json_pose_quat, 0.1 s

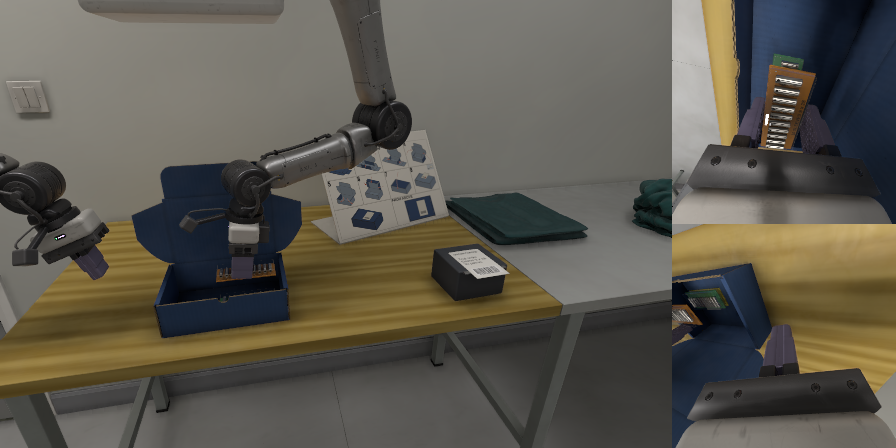R 93 -222 130, -1 34 -94, 2 -94 -34, 0. L 94 37 106, 0 -14 -99, -100 -2 0, 46. Base. Camera 775 89 480, -90 19 -40, 21 98 -1
{"right": {"position": [0.093, -0.222, 0.130], "rotation": [0.175, -0.985, -0.008, 0.002], "gripper": 0.000}, "left": {"position": [0.094, 0.037, 0.106], "rotation": [0.050, 0.711, -0.699, 0.050], "gripper": 0.046}, "base": [0.000, 0.000, 0.000]}

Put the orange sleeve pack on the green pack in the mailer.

{"left": {"position": [0.094, 0.037, 0.088], "gripper": 0.042}}
